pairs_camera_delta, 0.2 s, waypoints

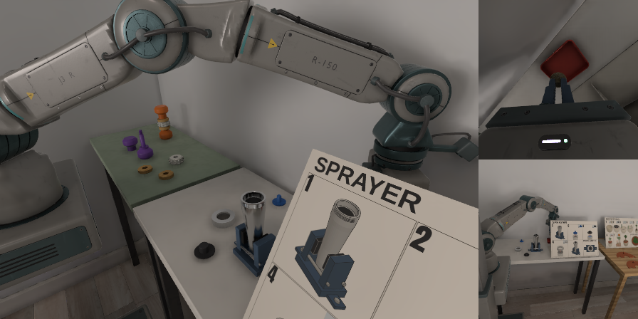R 244 112 469, 5 90 42, -11 43 -90, 11. Base. Camera 411, -6 -91 -42

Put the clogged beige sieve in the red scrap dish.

position x=+6 y=+11 z=-1 rotation rx=+0.0 ry=+0.4 rz=-0.3 grip=-4 | base forward=+0 left=+0 turn_left=+0.0
